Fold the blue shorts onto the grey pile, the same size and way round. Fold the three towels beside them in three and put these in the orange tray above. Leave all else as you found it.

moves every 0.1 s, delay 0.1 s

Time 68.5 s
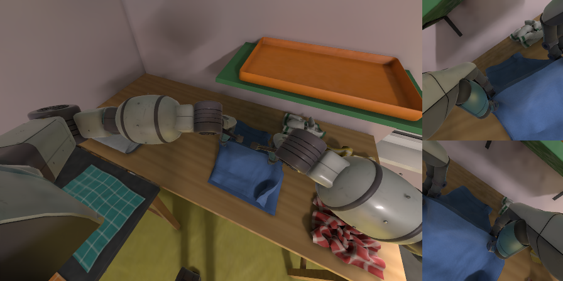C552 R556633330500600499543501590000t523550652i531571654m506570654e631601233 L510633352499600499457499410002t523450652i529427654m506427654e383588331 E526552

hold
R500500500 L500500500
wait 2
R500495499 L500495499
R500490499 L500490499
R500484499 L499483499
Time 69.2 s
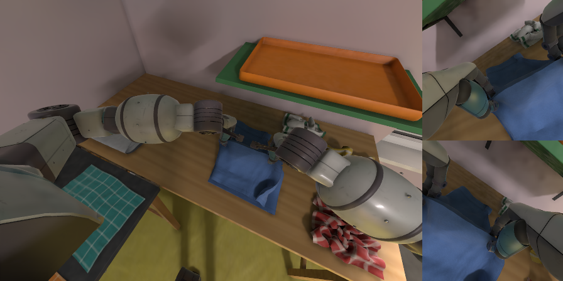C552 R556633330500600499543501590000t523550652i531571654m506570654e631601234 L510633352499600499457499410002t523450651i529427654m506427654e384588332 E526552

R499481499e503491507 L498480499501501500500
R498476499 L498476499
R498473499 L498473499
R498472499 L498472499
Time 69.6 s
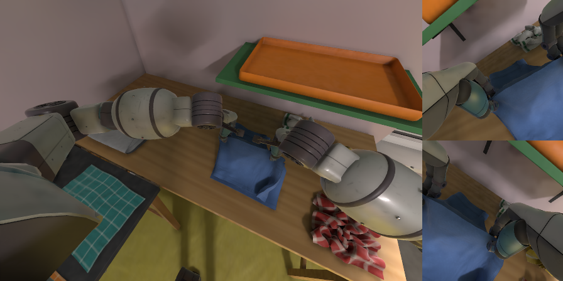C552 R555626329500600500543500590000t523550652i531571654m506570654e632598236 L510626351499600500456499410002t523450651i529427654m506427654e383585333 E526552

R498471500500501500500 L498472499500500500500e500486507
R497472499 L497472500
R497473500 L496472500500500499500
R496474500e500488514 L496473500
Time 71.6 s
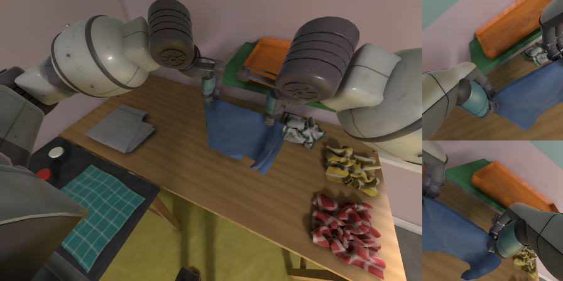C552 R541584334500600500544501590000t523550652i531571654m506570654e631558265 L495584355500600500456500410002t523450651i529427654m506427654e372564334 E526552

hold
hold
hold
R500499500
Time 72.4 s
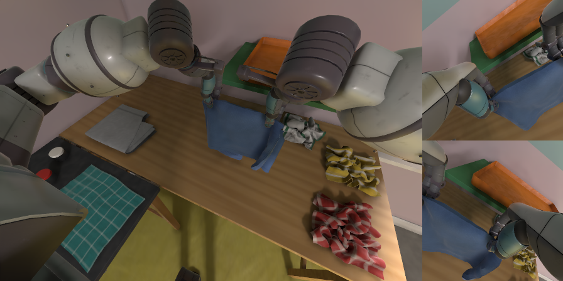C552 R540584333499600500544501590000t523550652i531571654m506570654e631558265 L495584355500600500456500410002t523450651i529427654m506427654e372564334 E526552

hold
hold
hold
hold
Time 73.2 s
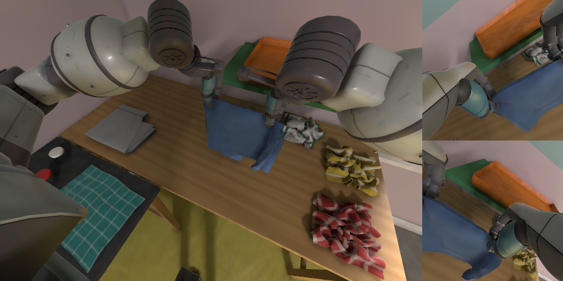C552 R540584333499600500544501590000t523550652i531571654m506570654e631558265 L495584355500600500456500410002t523450651i529427654m506427654e372564334 E526552

hold
hold
hold
hold
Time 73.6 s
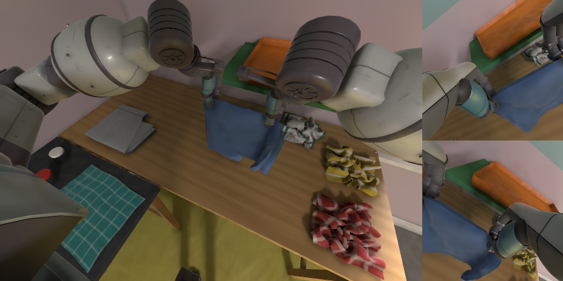C552 R540584333499600500544501590000t523550652i531571654m506570654e631558265 L495584355500600500456500410002t523450651i529427654m506427654e372564334 E526552

hold
hold
hold
hold
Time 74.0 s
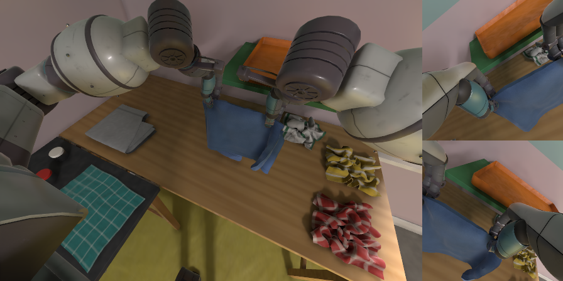C552 R540584333499600500544501590000t523550652i531571654m506570654e631558265 L495584355500600500456500410002t523450651i529427654m506427654e372564334 E526552

hold
hold
hold
hold
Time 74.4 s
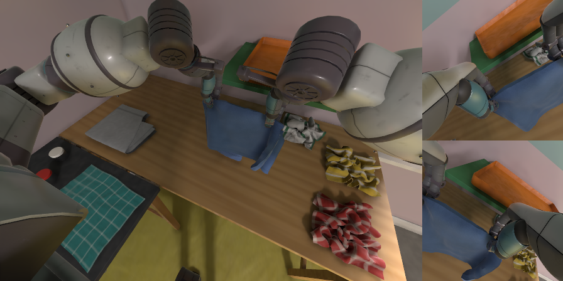C552 R540584333499600500544501590000t523550652i531571654m506570654e631558265 L495584355500600500456500410002t523450651i529427654m506427654e372564334 E526552

hold
hold
hold
hold
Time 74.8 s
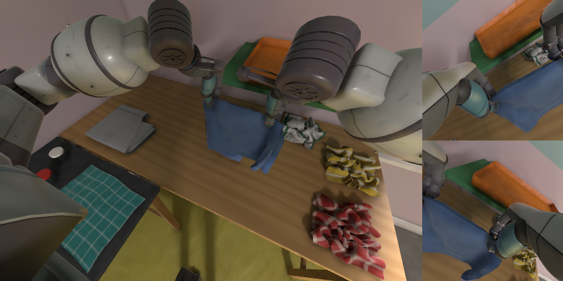C552 R540584333499600500544501590000t523550652i531571654m506570654e631558265 L495584355500600500456500410002t523450651i529427654m506427654e372564334 E526552

hold
hold
hold
hold
hold
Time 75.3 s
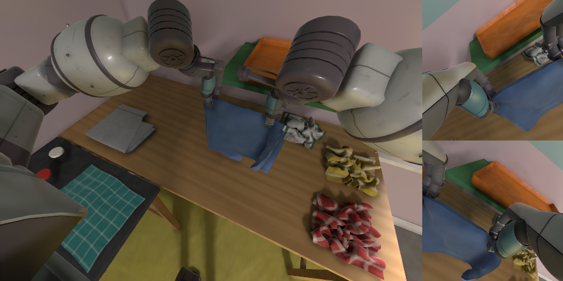C552 R540584333499600500544501590000t523550652i531571654m506570654e631558265 L495584355500600500456500410002t523450651i529427654m506427654e372564334 E526552

hold
hold
hold
hold
hold
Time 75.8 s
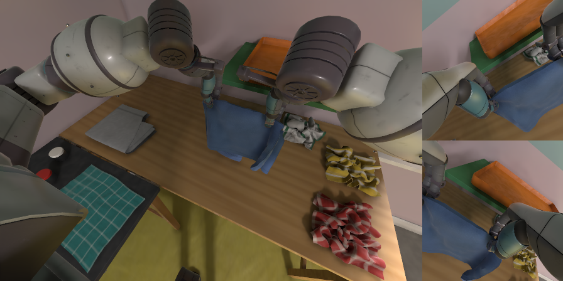C552 R540584333499600500544501590000t523550652i531571654m506570654e631558265 L495584355500600500456500410002t523450651i529427654m506427654e372564334 E526552

hold
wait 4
B500501505
B500502516
B501504533
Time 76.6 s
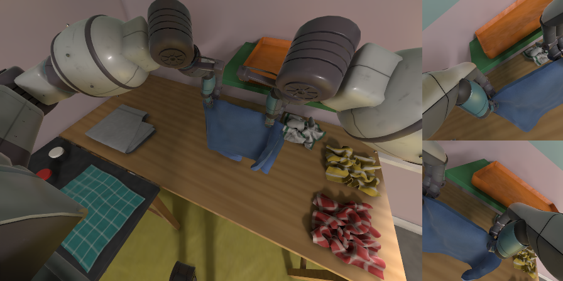C552 R540584333499600500544501590000t523550652i531571654m506570654e631558265 L495584355500600500456500410002t523450651i529427654m506427654e372564334 E526552

B501506550
B501508563
B501509572
B502509576
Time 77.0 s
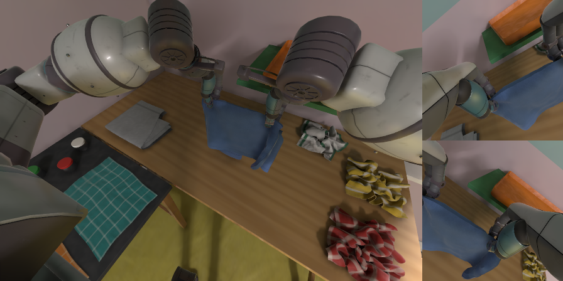C552 R540584333499600500544501590000t524550652i531571654m506570654e631558265 L495584355500600500456500410002t523450651i529427654m506427654e372564334 E526552

B502509576
B501508571
B501507562
B501506550
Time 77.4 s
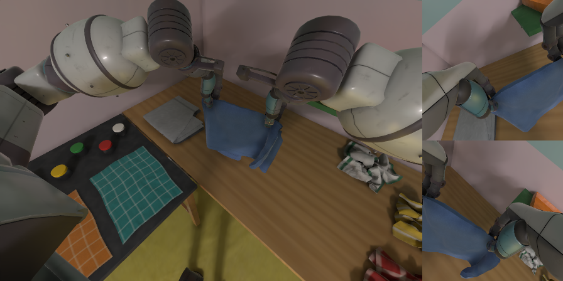C552 R540584333500600499544501590000t524550652i531571654m506569654e631558265 L495584355501600500456500410002t522450651i529428654m506427654e372563333 E526552

L501499499 B501504535
B500502517
hold
hold
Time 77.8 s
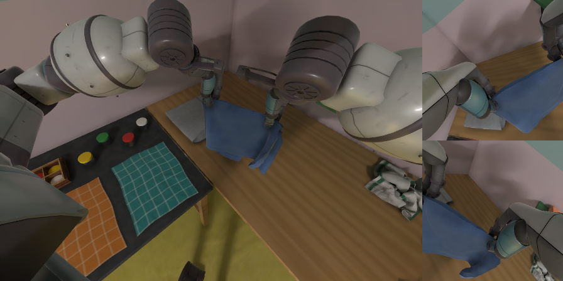C552 R541584333500600499544501590000t524550652i531571654m506569654e632558265 L495584355501600500456500410002t522450651i529428654m506427654e373564333 E526552

hold
hold
hold
hold
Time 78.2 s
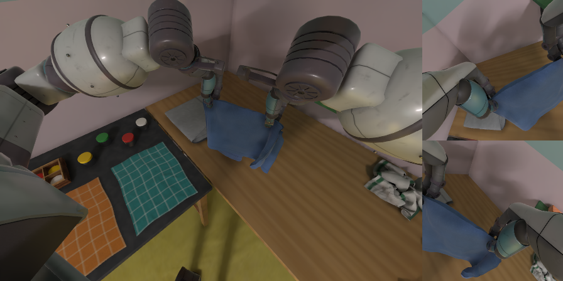C552 R540584333499600500544501590000t524550652i531571654m506569654e631558265 L495584355500600500456500410002t522450651i529428654m506427654e372564334 E526552

hold
hold
R500500505500501500500e499494503 L500500506501501500500
R498500511501502499500e498488506 L500500514
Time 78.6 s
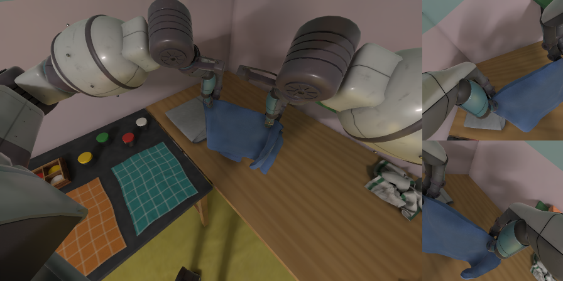C552 R540584333499600500544501590000t524550652i531571654m506569654e631558265 L495584355500600500456500410002t522450651i529428654m506427654e372564334 E526552

R497499519501502498500e496479510 L500499523501502499500
R497498524502503498500e495472512 L501499528502503498500
R497499530503504498500e493471514 L500499534503504498500
R497499532503504498500e487481517 L501499539503504497500
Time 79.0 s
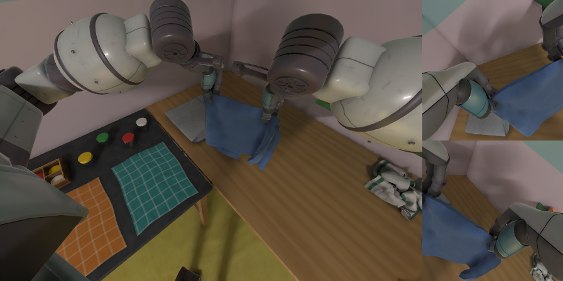C552 R540584340501600501547498588000t524550652i531571654m506569654e630551269 L496584363501600501454502411002t522450651i529428654m506427654e372563333 E526552

R496498534503504498500e484490519 L501497542504505497500
R496499535503505498500e483496519 L501499542504505497500
R495498535504505497500 L500499541504505497500
R496498535504504497500 L500498541504504497500
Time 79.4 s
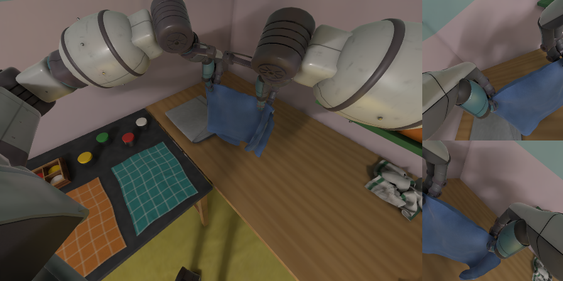C552 R539584352504600504551495586000t524550652i531571654m506569654e624545276 L496584377504600505449506414002t522450651i529428654m506427654e371564333 E526552

R496499534504504497500 L500499541504504497500
R496499534504505498500 L501498541504504497500
R496498534504505498500e481495517 L502498541503505497500
R496499534504505497500e482494516 L501498541504505497500
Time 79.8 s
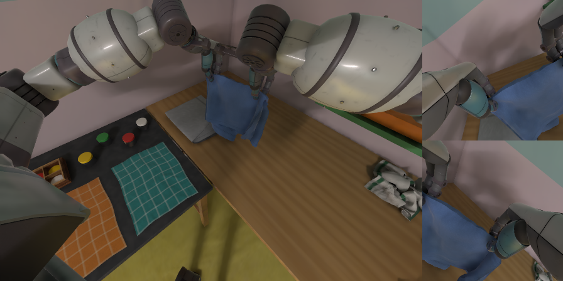C552 R537583368508599508557488581000t524550652i531571654m506569654e616545283 L497584396508599509443512419002t522450651i529428654m506427654e372565333 E526552

R496498535504504497500e479494517 L501498542504504497500
R495499534504504497500e478497517 L500499541504504497500
R496498535504504498500e478497516 L501498541504504497500
R496499535504505498500e477497516 L501499541504505497500
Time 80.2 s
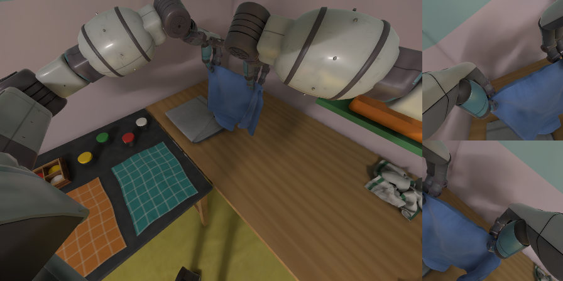C552 R536583380512599511561484577000t524550652i531571654m506569654e608543290 L497583410512599512439516422002t522450651i529428654m506427654e376566336 E526552

R496499534504505498500 L501498541504505497500
R495499534504505497500 L501499541504504497500
R496499534504504497500 L501499541504504498500e516501509
R495498535504504497500 L501499541504504498500e518500510
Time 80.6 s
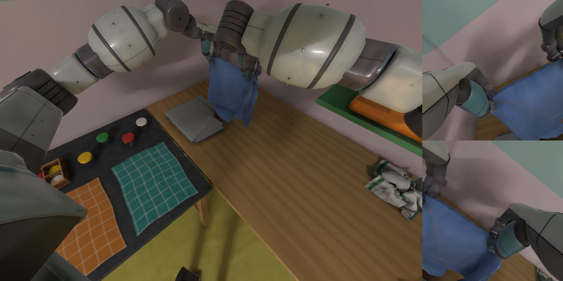C552 R534583396516598515566478572000t524550652i531571654m506569654e598542297 L498583429517597515434523428002t523450651i529428654m506427654e382568339 E526552

R496498535504504498500 L501498541504504497500t502476490e519500510
R495499534504505498500 L501499540503504497500
R496500534504505497500 L501498541504505497500
R495500534504504497500e469497513 L501499540504505498500
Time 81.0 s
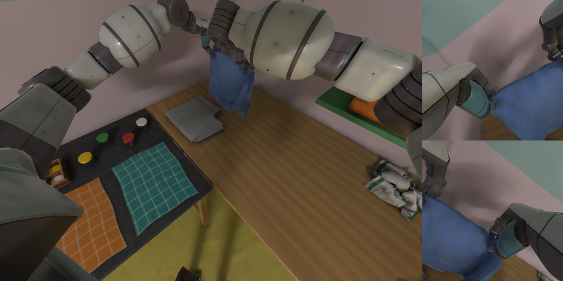C552 R533582410521596518570473566000t524550652i531571654m506569654e587541303 L499583446521596518431528433002t523449651i529427654m506427654e390568343 E526552

R496499532504504497500e469496512 L501500537504504498500
R497498527503503498500 L501499532503503498500
R498498521503503499500 L500498525503502498500
R499499515502502499500 L500499518
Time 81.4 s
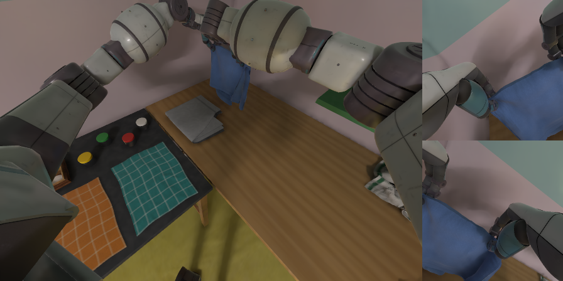C552 R532582422525595520572468561000t523550652i531571654m506569654e574540307 L500582460525595520428532439002t523449651i529427654m506427654e401568348 E526552

R499499508 L500498510502501500500
R500499502501500499500
R500499499
hold
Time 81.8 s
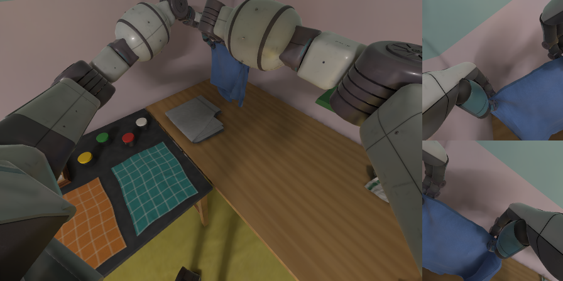C552 R531582427526594521573467559000t523550652i531571654m506569654e569540309 L500582466526594521427534441002t523449651i529427654m506427654e405568349 E526552

hold
hold
hold
hold
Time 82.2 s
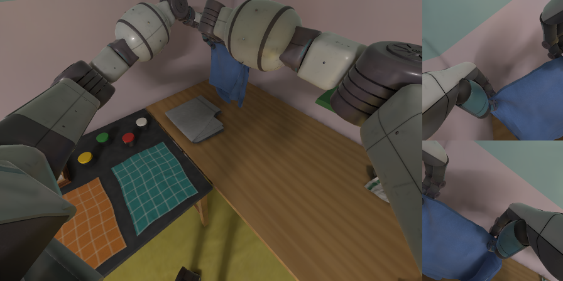C552 R531582427527594521573466559000t523550652i531571654m506569654e570540309 L500582466526594522427534441002t523449651i529427654m506427654e405568349 E526552

hold
hold
hold
hold
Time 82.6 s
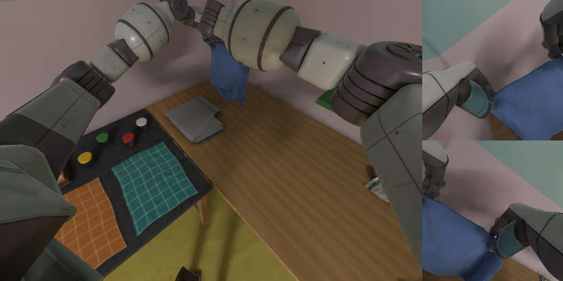C552 R531582427527594521573466559000t523550652i531571654m506569654e570540309 L500582466526594522427534441002t523449651i529427654m506427654e405568349 E526552

hold
hold
hold
hold
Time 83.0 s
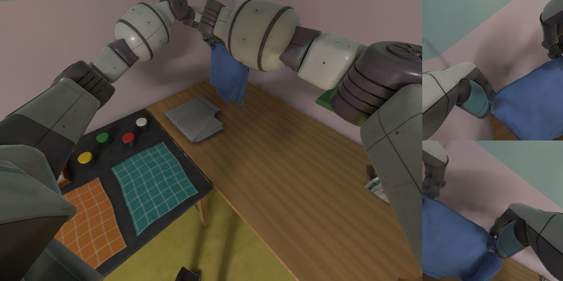C552 R531582427527594521573466559000t523550652i531571654m506569654e570540309 L500582466526594522427534441002t523449651i529427654m506427654e405568349 E526552

hold
hold
hold
hold
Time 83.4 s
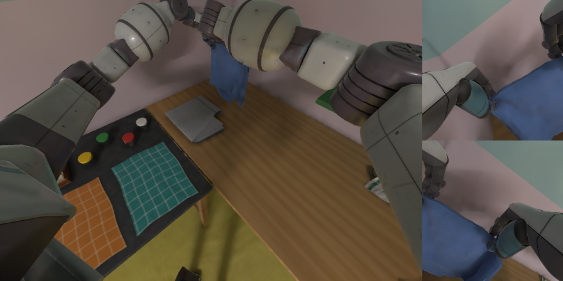C552 R531582427527594521573466559000t523550652i531571654m506569654e570540309 L500582466526594522427534441002t523449651i529427654m506427654e405568349 E526552

hold
hold
hold
hold
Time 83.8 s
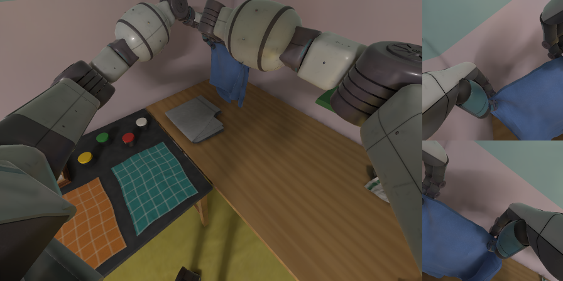C552 R531582427527594521573466559000t523550652i531571654m506569654e570540309 L500582466526594522427534441002t523449651i529427654m506427654e405568349 E526552

hold
hold
hold
hold
